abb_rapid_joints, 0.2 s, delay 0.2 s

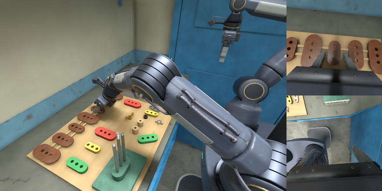R joints -3 -31 -3 113 -22 98 -2, 199 -321 288, 0 0 -100, 0 -100 0, 110. L joints -10 61 13 69 -70 37 -120, 704 40 43, 58 -1 -81, -1 -100 0, 54. Torso joints 500. Base. Camera 250 502 534, 34 -76 -56, -91 -42 2
T_ROB_R: MoveAbsJ [-3.3,-30.5,-2.6,112.9,-21.5,97.5,-1.8], vmax, fine, tool0;
T_ROB_R: g_MoveTo 110.0;
T_ROB_L: MoveAbsJ [-10.2,61.3,12.8,68.7,-69.7,36.9,-120.2], vmax, fine, tool0;
T_ROB_L: g_MoveTo 53.9;
Set_torso [500.3];
Set_base [0.0,0.0,0.0];

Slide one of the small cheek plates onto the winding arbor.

T_ROB_L: MoveAbsJ [-10.6,61.9,11.8,69.0,-70.8,36.0,-118.8], vmax, fine, tool0;
T_ROB_L: g_MoveTo 30.9;
Set_base [0.1,0.0,0.0];
